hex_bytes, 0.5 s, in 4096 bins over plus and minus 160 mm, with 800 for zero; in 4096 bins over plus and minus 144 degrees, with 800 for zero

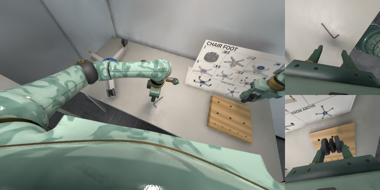R 586 475 230, 0 100 -2, 91 -1 -42, 46. L 68 491 257, 0 100 0, -24 0 -97, 62. Base. Camera 617, 0 89 46, 100 0 0

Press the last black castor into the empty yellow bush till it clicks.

800803710800800800AB18008008008008008006EE800800800
